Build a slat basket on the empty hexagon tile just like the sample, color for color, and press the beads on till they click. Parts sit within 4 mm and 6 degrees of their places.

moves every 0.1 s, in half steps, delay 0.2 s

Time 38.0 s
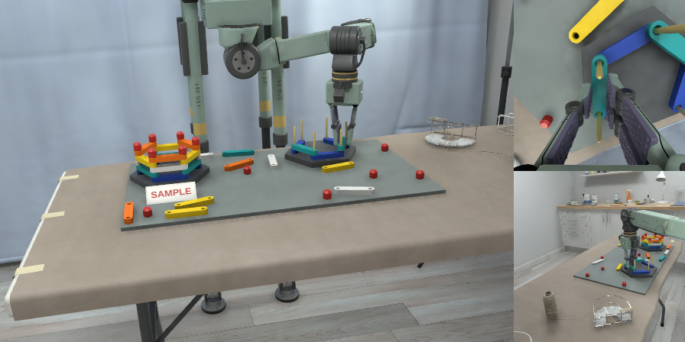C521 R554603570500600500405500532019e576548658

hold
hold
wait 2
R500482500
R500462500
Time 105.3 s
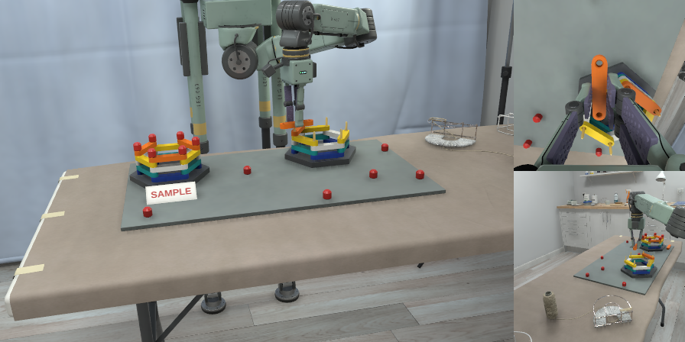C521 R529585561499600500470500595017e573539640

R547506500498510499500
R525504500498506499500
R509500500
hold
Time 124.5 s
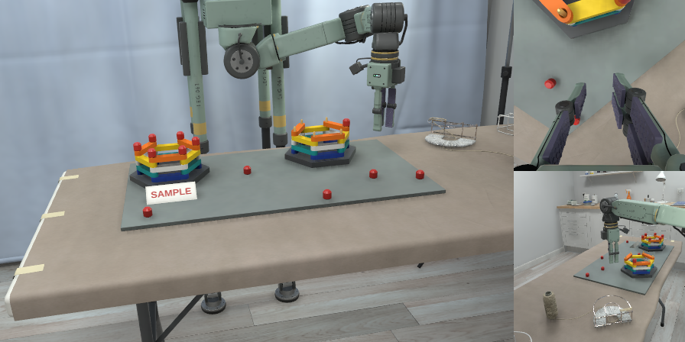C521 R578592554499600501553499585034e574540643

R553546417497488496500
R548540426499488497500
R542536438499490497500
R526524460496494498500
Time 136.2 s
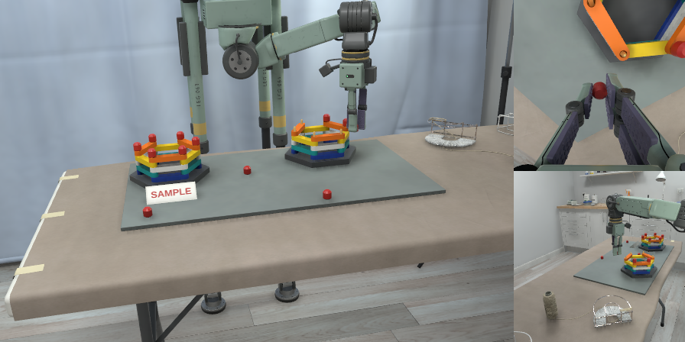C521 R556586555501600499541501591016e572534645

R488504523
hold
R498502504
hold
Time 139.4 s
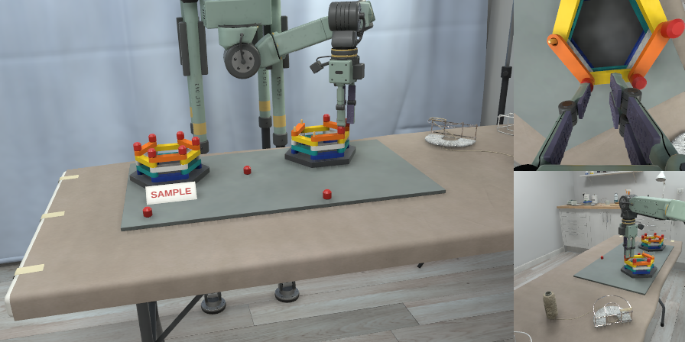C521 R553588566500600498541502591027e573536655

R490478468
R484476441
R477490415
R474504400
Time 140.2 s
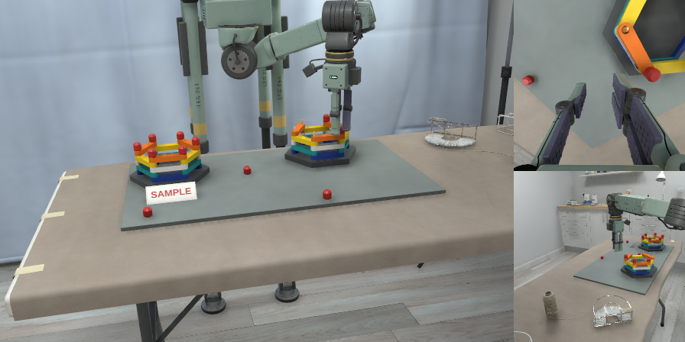C521 R546588539500600501541500591034e568535626

R473552402
R475550403498500499500
R476546413
R481538429
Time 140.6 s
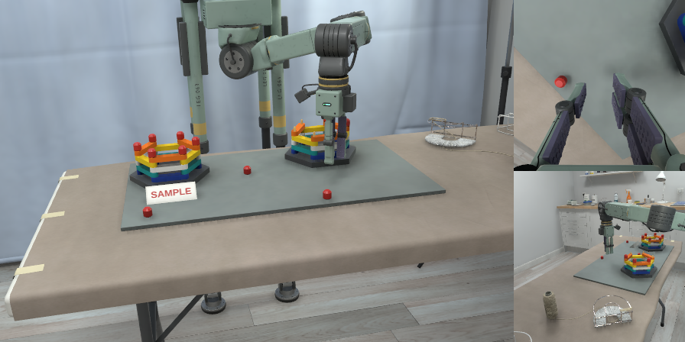C521 R540599518500600501541499591034e561541605

R488524455
R495512475
R499506488
hold
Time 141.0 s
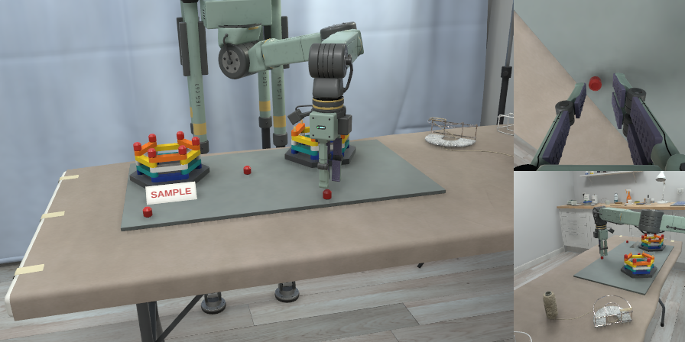C521 R537604507500600501541499591034e554545596

hold
hold
R500510500
R500520500
R500526500
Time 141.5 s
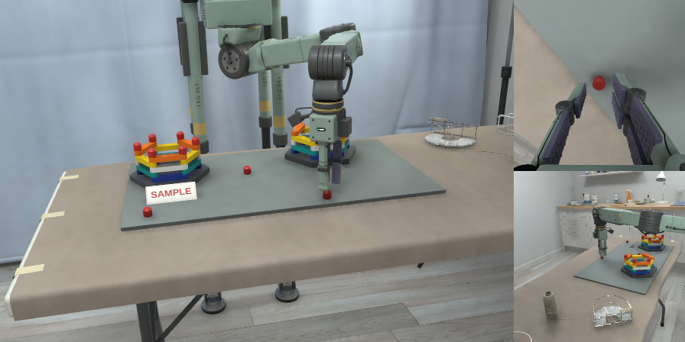C521 R537605507500600500541500591034e554546595

R500526500500500500466
R500520500
R500514500
hold
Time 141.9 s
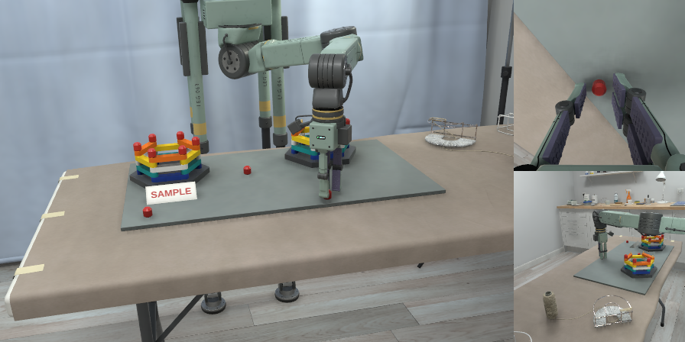C521 R537610507500600500541500591033e554548595

hold
hold
hold
hold
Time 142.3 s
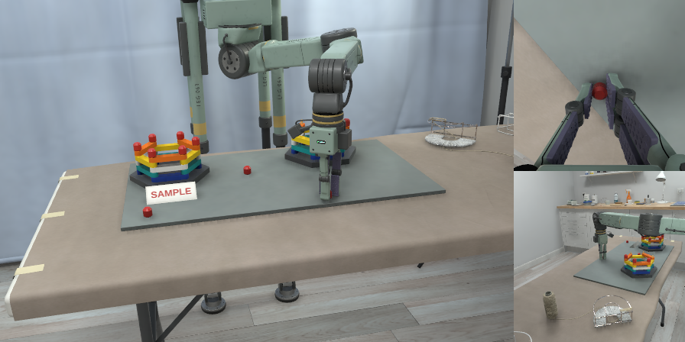C521 R537611507500600500541500591017e555549595

R501480503
R499462511
R497448535
R497446562
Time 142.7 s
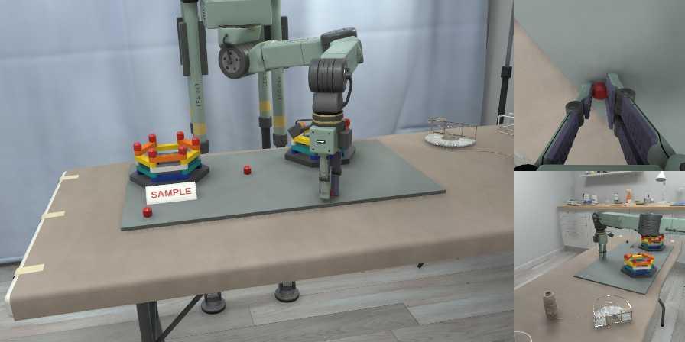C521 R537608507500600500541500591016e555547596

R498446585
R496446597
R495448604
R494452601e527460585
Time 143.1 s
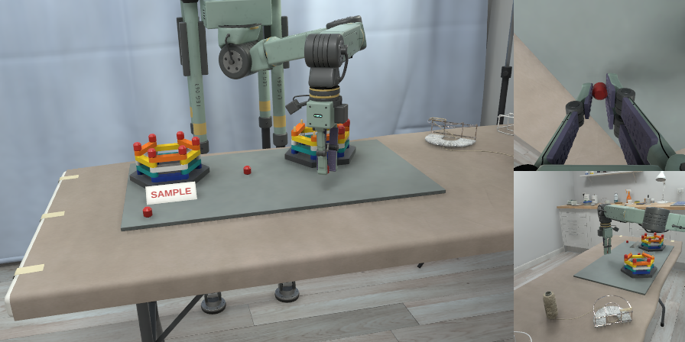C521 R536597521501600499541501591016e563539611

R495458604
R496464602
R496482597
R495498581
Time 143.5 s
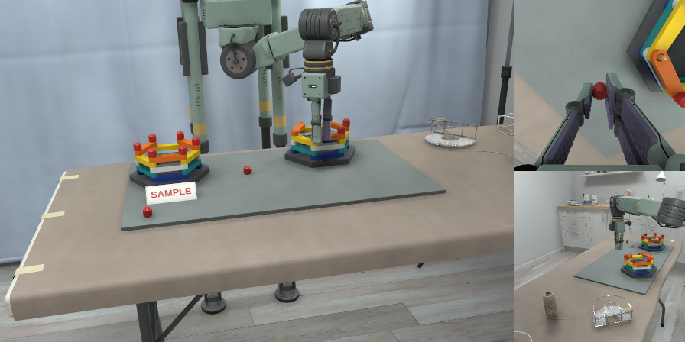C521 R535587543501600499541501591016e569531630

R496504554
R498502529
R501502512
hold
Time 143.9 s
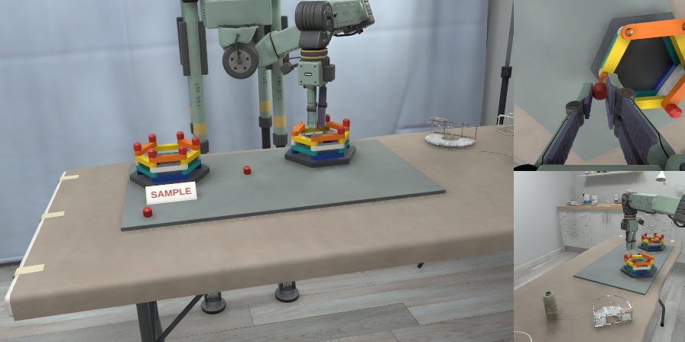C521 R534586558500600499541501591016e571531641

hold
R500500500
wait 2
R498508499
R498516499
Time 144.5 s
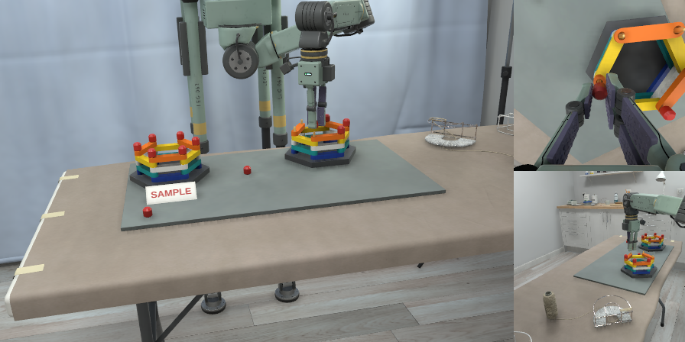C521 R534586559500600500541500591016e571531641

R498520499
R499520502
R499516502
R500510500500500500510
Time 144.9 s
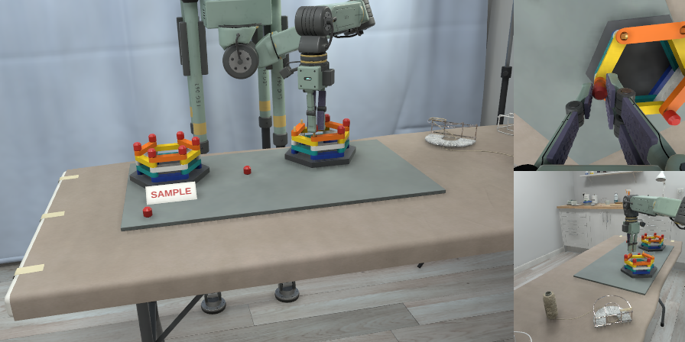C521 R534590559500600500541500591016e572533641

hold
hold
R500500500
hold
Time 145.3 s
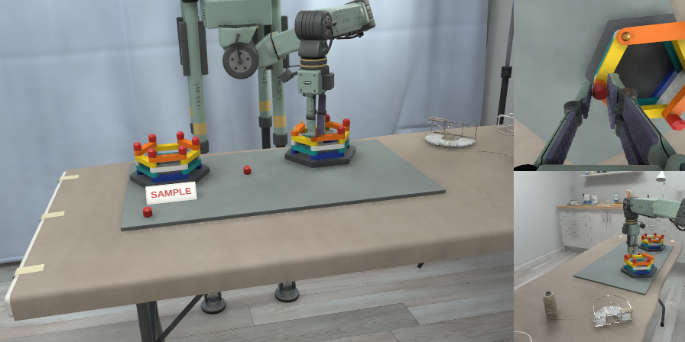C521 R534591559500600500541500591027e572534641

hold
R500482500
R501468503
R504470509
R506484514
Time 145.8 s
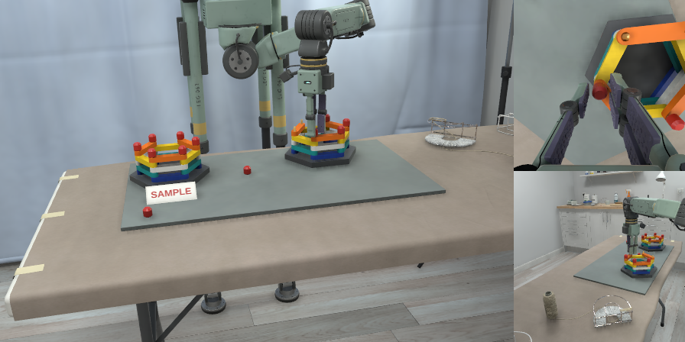C521 R534589559500600500541500591027e571532641

R508494518
R509504521
R506512514
R503518504
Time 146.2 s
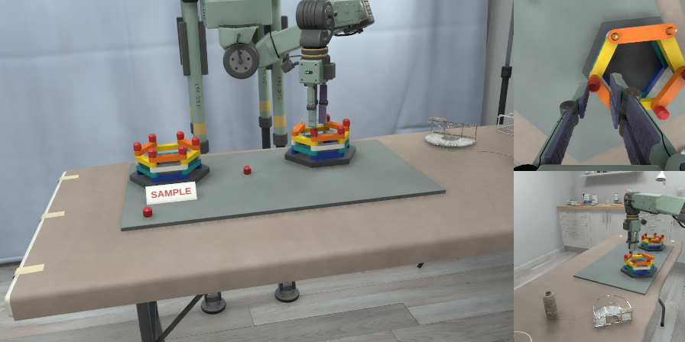C521 R535586562500600500541500591027e572532646

R500520500
R502522501
R501522503
R501520503
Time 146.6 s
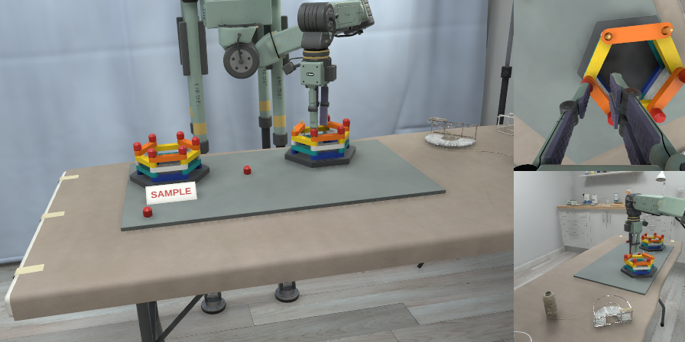C521 R536588563500600499541501591026e572533647

hold
hold
R499504502
R495488497505500498507
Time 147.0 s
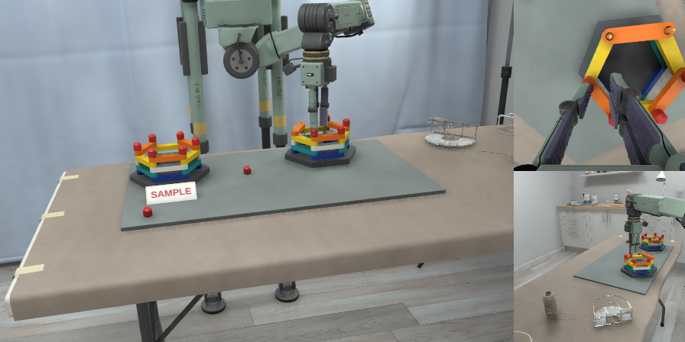C521 R536588563500600498541502591026e572533647

R475478482
R456476468
R436486450
R422498438
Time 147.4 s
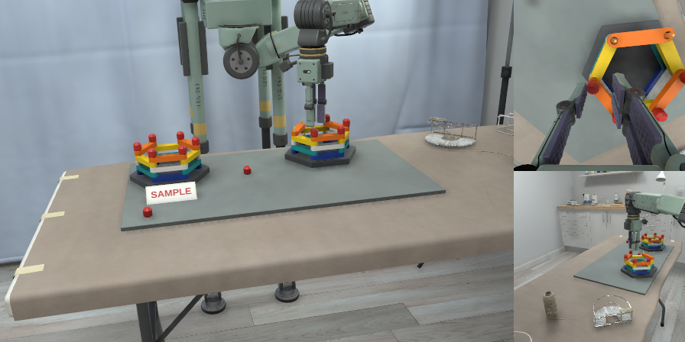C521 R531584560500600500541500591034e570530641

R418508436e479516403
R417514435e476526401
R415518434499500502500
R418518436
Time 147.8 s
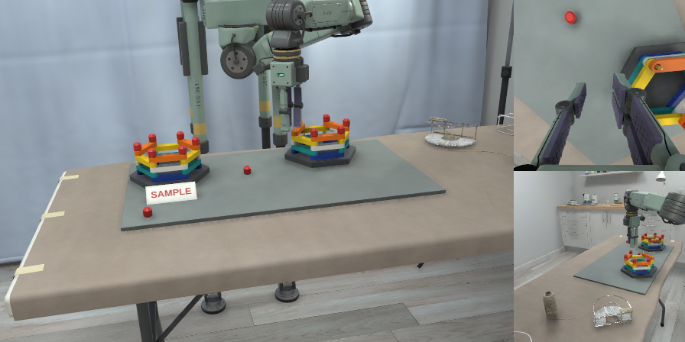C521 R514585546500600500541499591034e565532620

R417520435
R417520435
R417520435
R418520436
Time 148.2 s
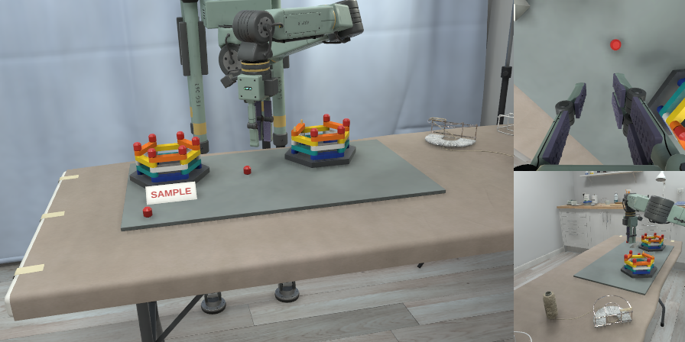C521 R495590532500600501541499591034e554533600

R417520435
R418520436
R417518435
R418518436
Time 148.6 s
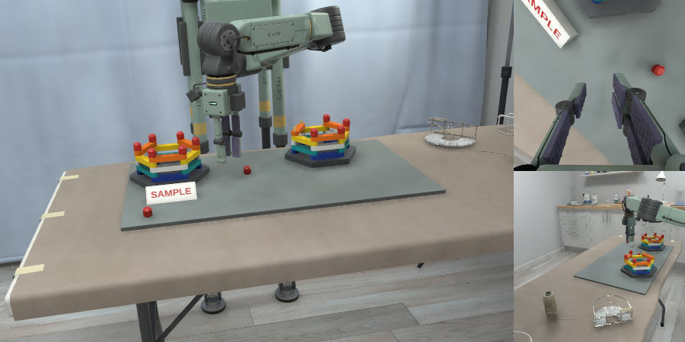C521 R477594519500600501541499591034e539536584

R416520432
R416522432
R419520434
R422520438
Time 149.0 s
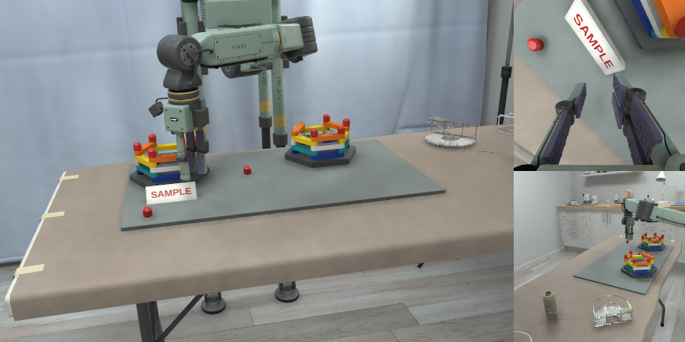C521 R459598505500600501541499591034e519540572

R432522445
R445526455
R468520471
R485514485
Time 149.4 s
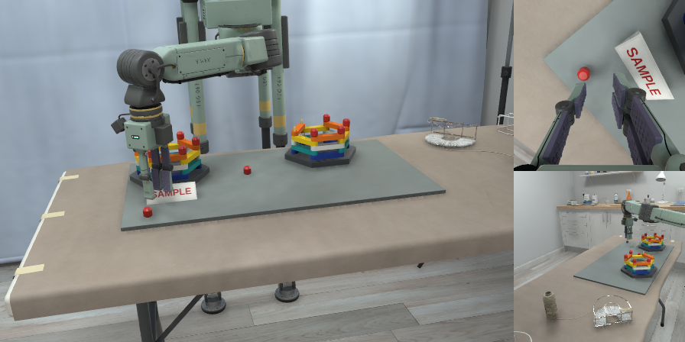C521 R444603494500600501541499591034e498545565

R498506492
R500502496
hold
hold
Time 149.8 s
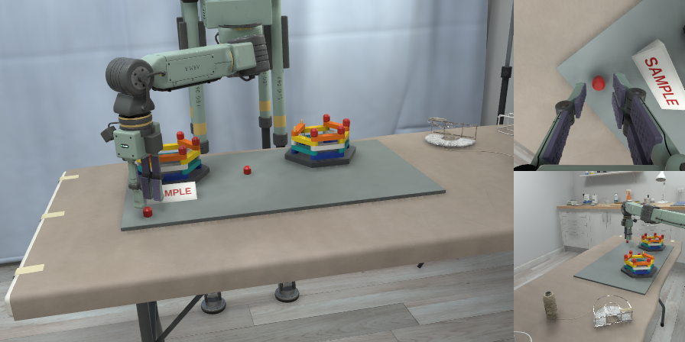C521 R442605492500600500541500591034e495547565

hold
R500508500
R500518500
R500528500
R500528500500500500466
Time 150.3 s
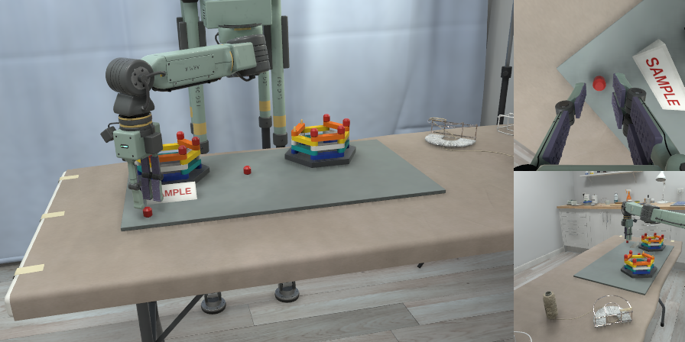C521 R442606492500600500541500591034e495548565

R500520500
R500512500
hold
hold
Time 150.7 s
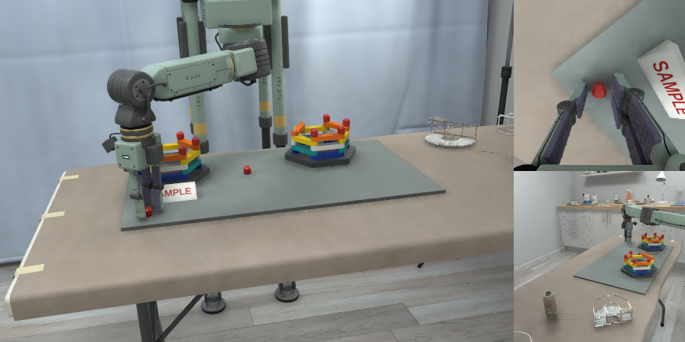C521 R442611492500600500541500591025e496550564

hold
hold
hold
R502484501
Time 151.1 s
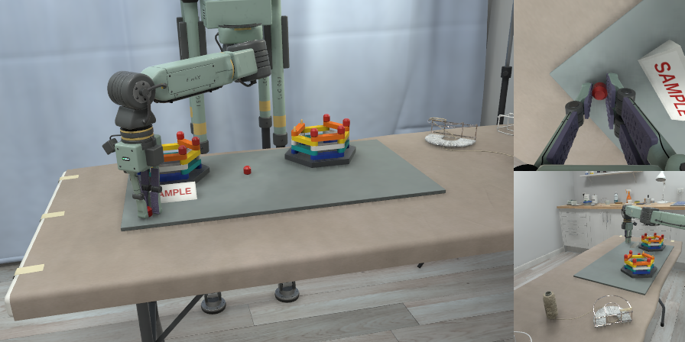C521 R442611492500600500541500591017e496550564

R504466505
R515452515
R528452528
R549460549
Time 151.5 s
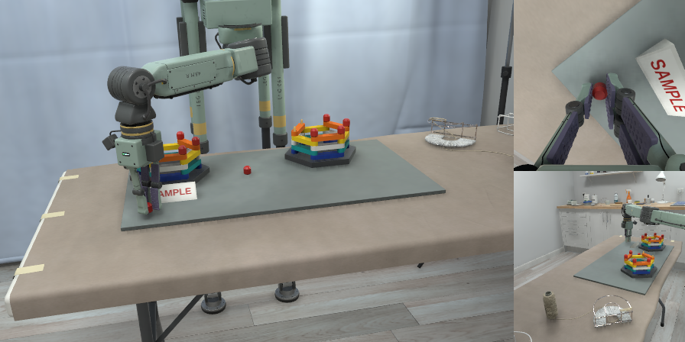C521 R443606492500600500541500591017e498546565

R564474566
R571482572
R572484573
R572484573
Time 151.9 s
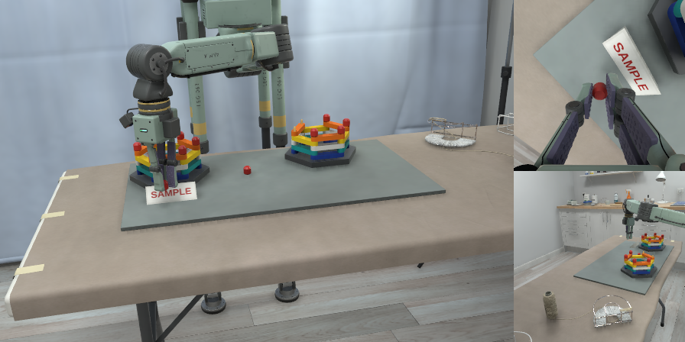C521 R454599504500600499541501591017e518540572

R573484575
R573484575
R573484575
R574484574
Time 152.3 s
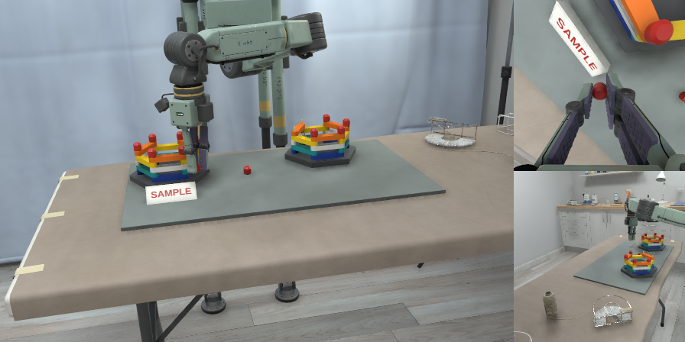C521 R469595519500600499541501591017e538536583

R572484573
R572484573
R572484573
R573484575
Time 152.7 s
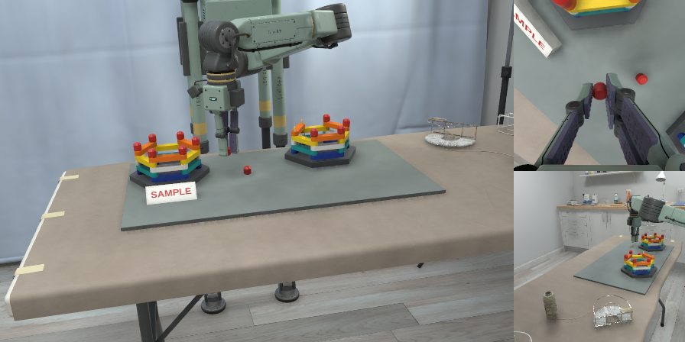C521 R485592535500600499541501591017e553533599

R573484575
R572484573
R572484573
R574486574e535500600
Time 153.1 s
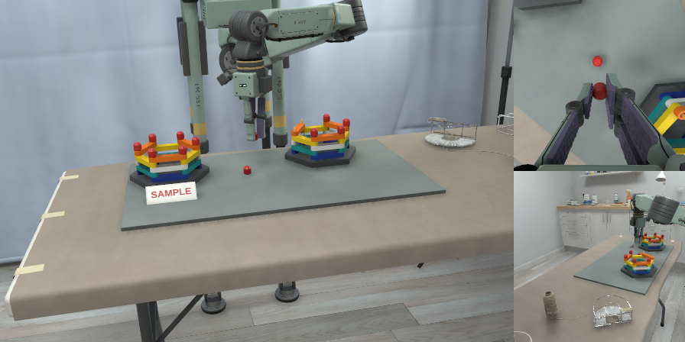C521 R501588551500600499541501591017e565532619

R572490570
R562498562
R551504552
R532504533
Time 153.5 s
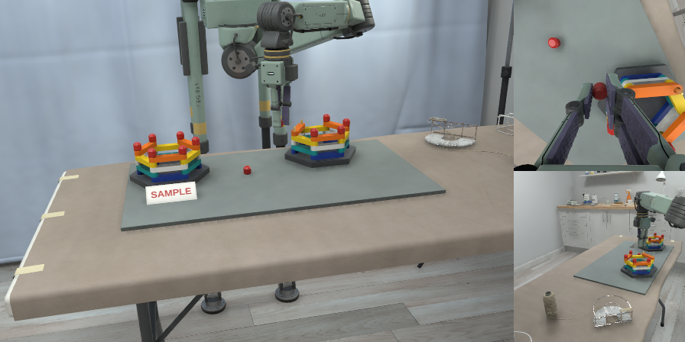C521 R516586566500600499541501591017e572534640

R517504516
R506502506
R504500502
hold
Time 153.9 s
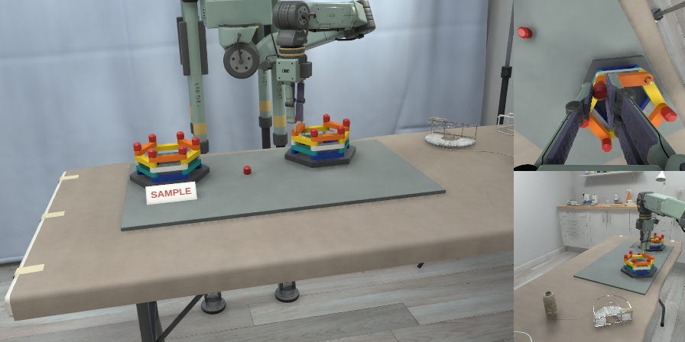C521 R522587572500600500541500591017e573536646

hold
hold
R500508500
R500516500
R500520500
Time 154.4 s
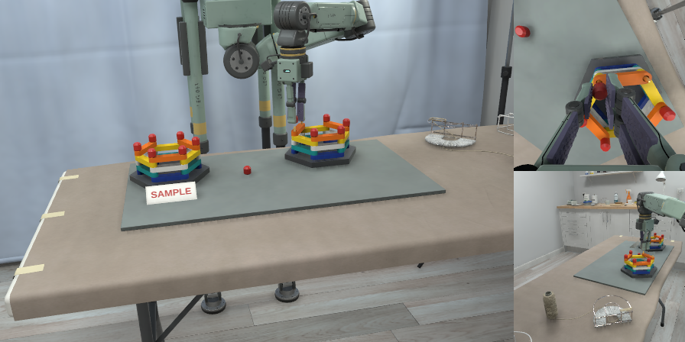C521 R522587572500600500541500591017e573536646

R500520500
R500514500
R502510501500500500510
R502506501
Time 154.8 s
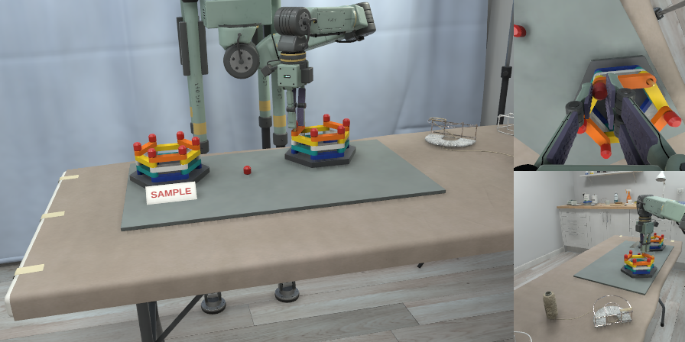C521 R522590572500600500541500591017e574538646

R500502500
hold
hold
hold
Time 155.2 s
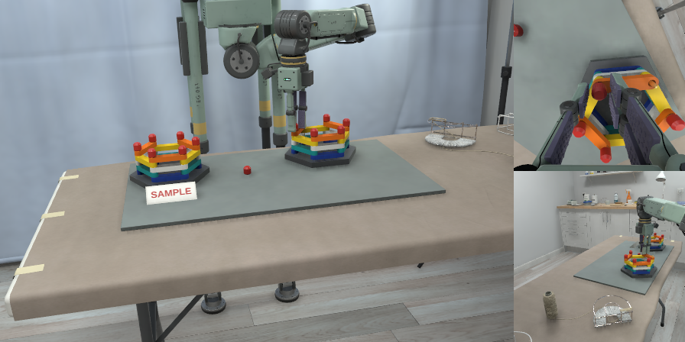C521 R523592572500600500541500591027e574538646

R500484500
R501468503
R504470509
R506484514
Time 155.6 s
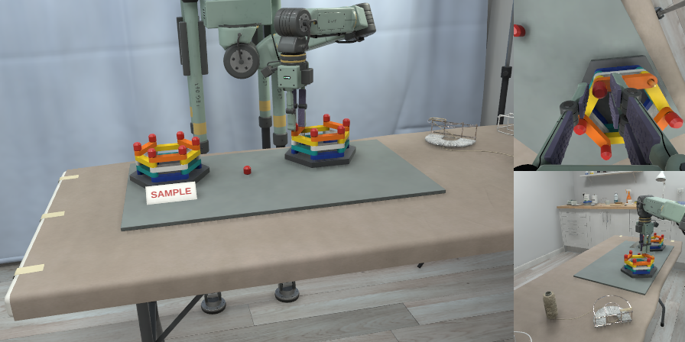C521 R523588572500600500541500591027e573536647

R508496518
R509502521
R506512514
R502518505
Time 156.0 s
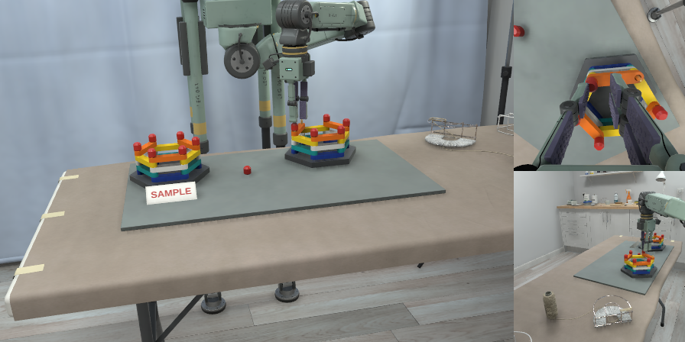C521 R524586576500600500541500591027e574537651

R500520500
R500522500
R502522501
hold
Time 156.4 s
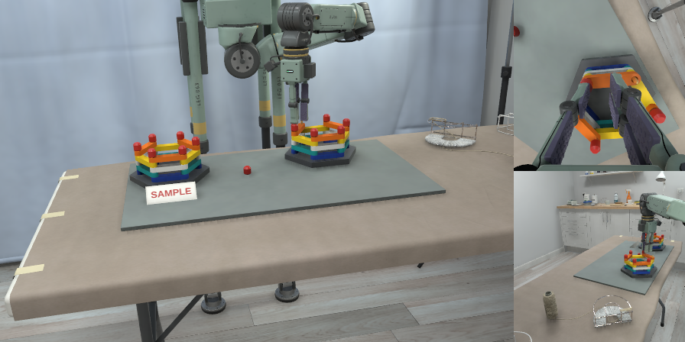C521 R524588576500600498541502591027e574538652

hold
R499504502
R495490497505500498506
R478480482
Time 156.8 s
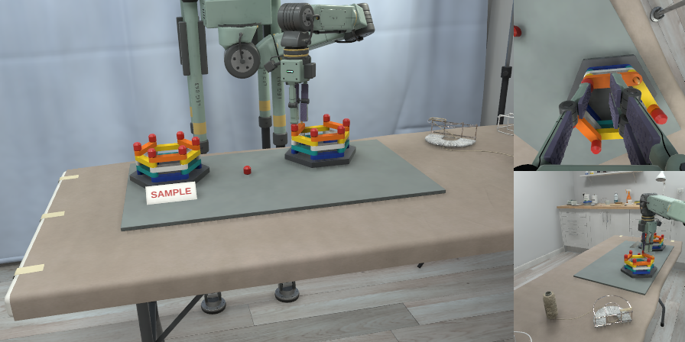C521 R524588577499600498541502591026e574538652

R460476465
R442488447
R432504436
R427528436
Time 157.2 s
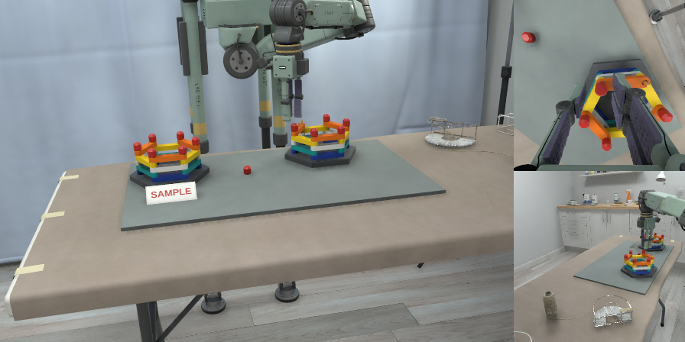C521 R517584570500600500541500591033e572533641

R434550442
R437564444
R441566446
R448560454
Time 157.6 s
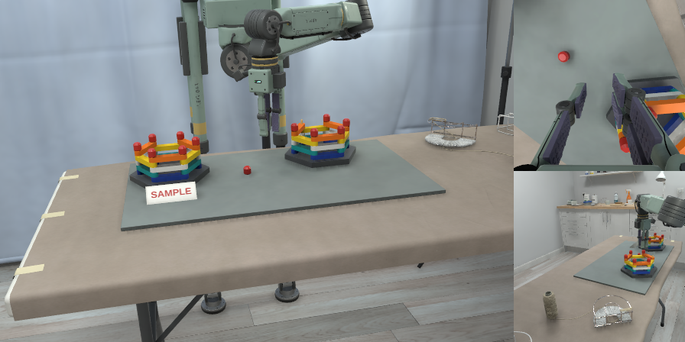C521 R502593557500600501541499591033e566534620

R456550463
R474532477
R488516489
R496506495
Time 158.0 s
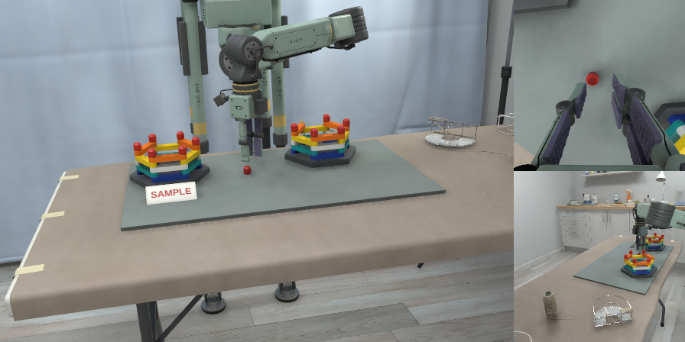C521 R493604549500600501541499591033e561537608

R499504497
R499502497
hold
hold
